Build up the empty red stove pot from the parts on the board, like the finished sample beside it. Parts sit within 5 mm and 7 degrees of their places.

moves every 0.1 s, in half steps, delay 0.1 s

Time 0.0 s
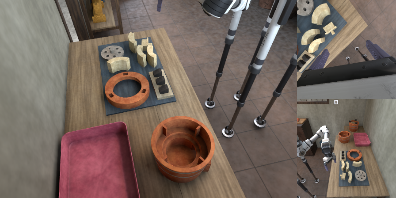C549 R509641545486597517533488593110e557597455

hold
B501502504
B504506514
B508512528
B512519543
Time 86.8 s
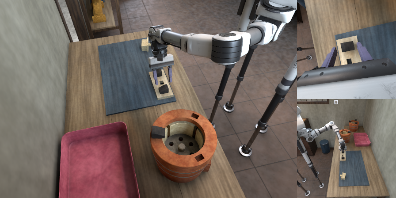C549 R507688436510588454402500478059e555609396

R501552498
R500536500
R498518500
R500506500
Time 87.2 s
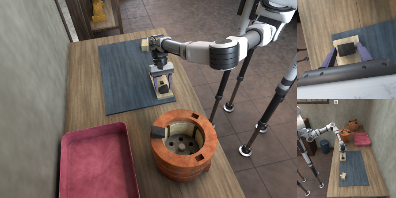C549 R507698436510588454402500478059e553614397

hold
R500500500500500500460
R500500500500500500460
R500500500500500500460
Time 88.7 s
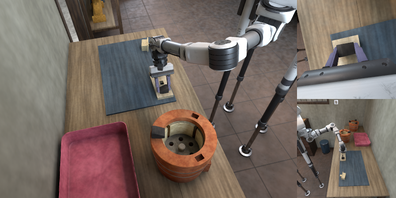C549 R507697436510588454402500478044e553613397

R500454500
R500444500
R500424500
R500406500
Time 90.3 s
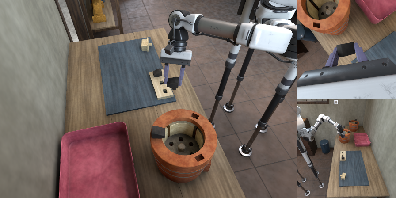C549 R515649394486588455404500528044e602595376

R521498390498540500500e598550472
R521496390498540500500
R521494390498538500500
R521496390498538500500
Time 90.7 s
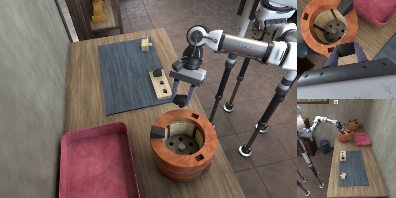C549 R519648371474588461416499554044e622604372

R521496392498540500500
R522498394500540500500
R521498392500538500500
R522500394500538498500
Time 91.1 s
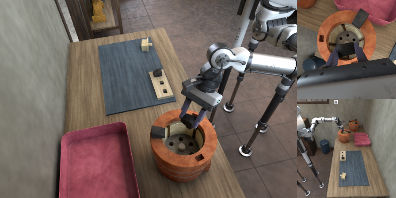C549 R524648349464588470434499575044e634612371

R520500403498536499500
R517502416498532500500
R514506437498524500500
R511508458500516500500
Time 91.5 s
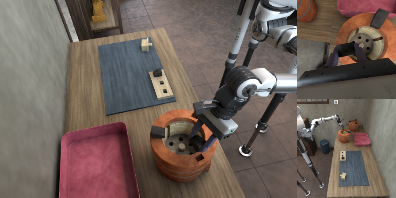C549 R528648331459588478452499588044e636617371

R504504481
R501502494
R500500500498500500500
hold
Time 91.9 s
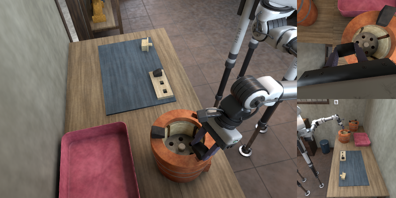C549 R528649329458588479455500589044e636618371

hold
R499510504
R498522507
R499530504
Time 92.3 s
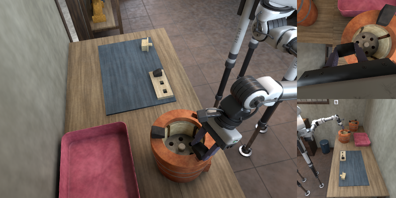C549 R528651329458588479455500589044e636619371

R500530500
R500526498
R500522500
R500512500
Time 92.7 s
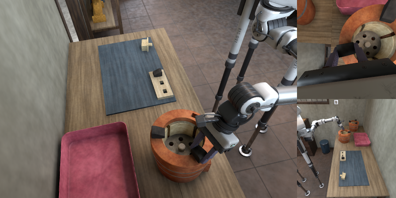C549 R528657329458588479455500589044e637622371

hold
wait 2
R500500500500500500515
hold
hold
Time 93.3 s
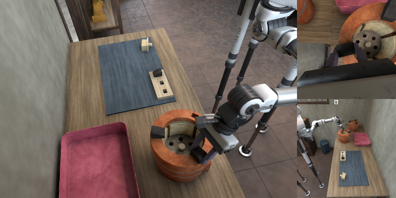C549 R528657329458588479455500589048e637622371

hold
hold
hold
R500490500
R500470500
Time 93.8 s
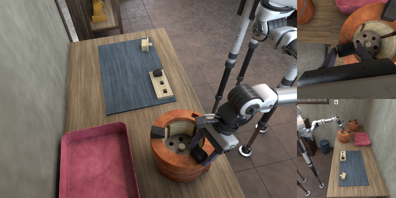C549 R528657329458588479455500589059e637622371

R498452507
R496444519
R492452543500502500489
R487468575
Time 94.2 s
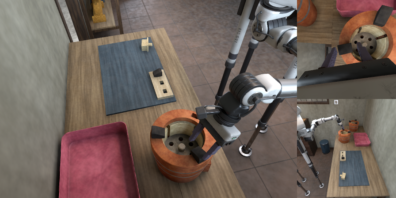C549 R527647334457588479455500589059e636616371

R483490599500502500500
R479506610499502502500e504498501
R478516614499504502500
R479522616500504502500
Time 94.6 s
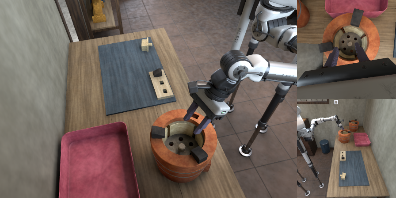C549 R523647355456587479457500590048e637615372

R480524614501504504500
R480524612499504504500
R480526614499504504500
R478526614497506505500
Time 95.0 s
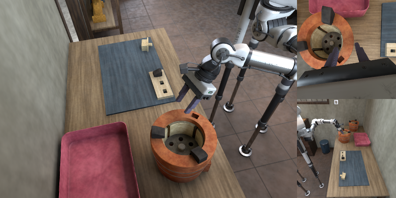C549 R519652379454586479459500591048e633614371

R476526615498506507500
R478524612498506507500
R478526612498506509500
R478526614498506509500
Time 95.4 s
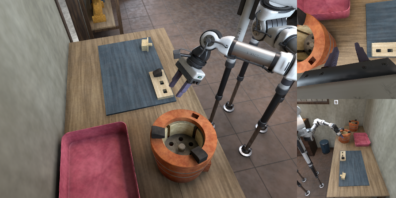C549 R514657402448583479463500593048e623613370

R478526614498506509500
R478524614496508509500
R478524614497508511500
R478524614497508511500
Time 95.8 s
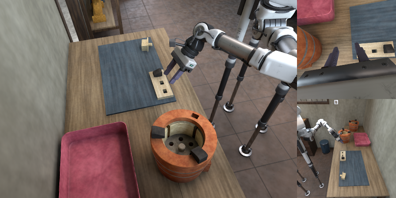C549 R510662425442579480467500594048e604614370

R478528612497508511500
R478530612497508511500
R478534612497508513500
R479540610497508513500
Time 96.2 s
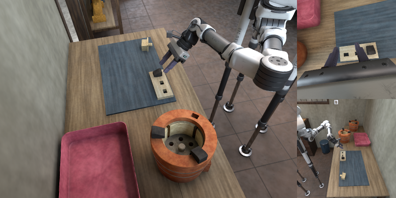C549 R505668448434573481472500596048e579616378

R481548599499508513500
R483556584498508511500
R489554558498506509500
R493548532
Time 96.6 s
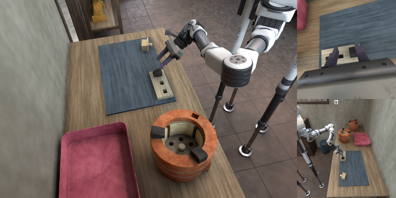C549 R501679466428567483477500597048e561624388

R499532513
R501516504
R500504500
hold
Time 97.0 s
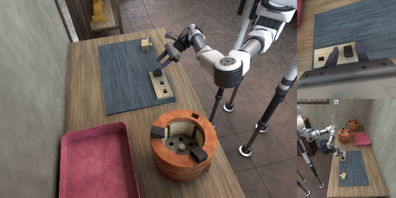C549 R501683468427567483478500597048e558627390

hold
R488514495
R478532493498502500500
R480550493
R489556497e495522505
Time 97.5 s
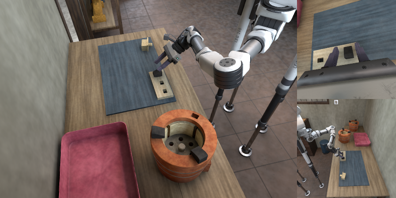C549 R498688467427567483478501598048e558630390

R496550499
R500538500
R502522501
R500506502
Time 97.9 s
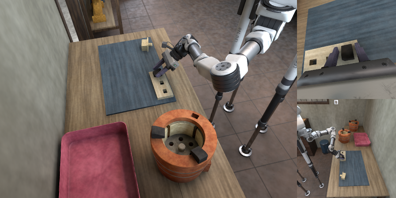C549 R497697466427566483478501598048e558634391

hold
R500500500500500500460
R500500500500500500460
R500500500500500500460
hold
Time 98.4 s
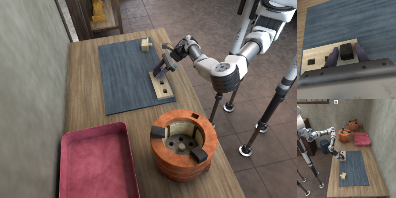C549 R497697466427566483478501598044e558634391

R500500500500500500460
R500500500500500500468
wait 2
R500486500
R501470498
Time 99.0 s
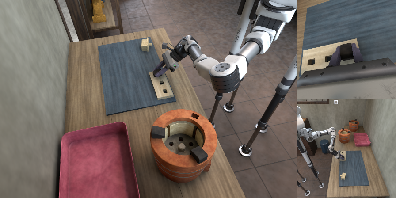C549 R497697466427566483478501598031e558633391

R503454489500496500500
R507446476500492500500e515464484
R513440450500482500500
R522438423500474500500
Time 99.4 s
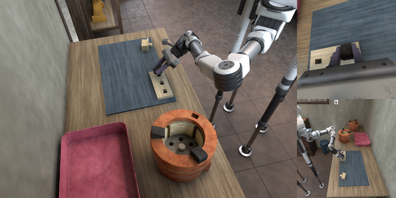C549 R498688463428566481475501597031e561627388

R528440403500468500500
R530444396500466500500e568464457
R532448394500468500500
R533450391500468500500
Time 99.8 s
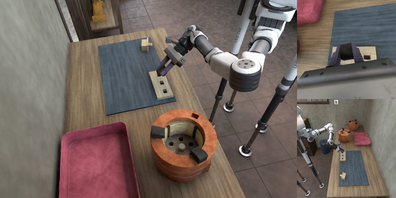C549 R504676444434567466454500589031e576620379

R535452391500470500500
R533452391500472500500
R533454391500474500500
R533454391498474500500e596472479
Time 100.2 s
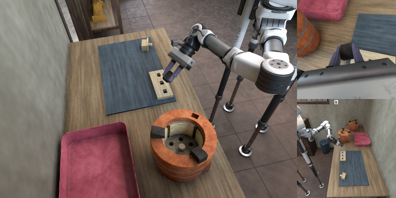C549 R511666421442567453437500578031e595616372

R533454391498476500500e597474485
R533454391500478500500e599478491
R534454393500480500500
R534454393500482500500
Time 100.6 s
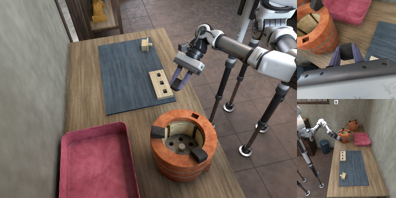C549 R519656399451567444425500566031e616611370

R534458393498486500500
R533462391498486500500
R531470400500488500500
R528480411500490500500
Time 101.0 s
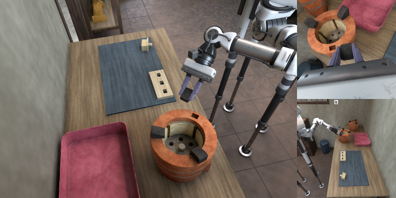C549 R526648377457567439418500558031e633611371

R521498435
R513512460
R504512483
R501506494500498500500
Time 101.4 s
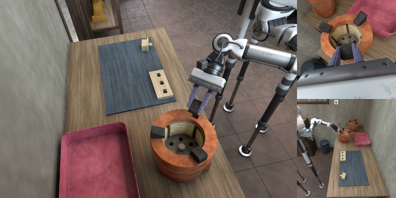C549 R530648365459567438416500555031e639613372

hold
hold
R500512500498500500500
R500524500
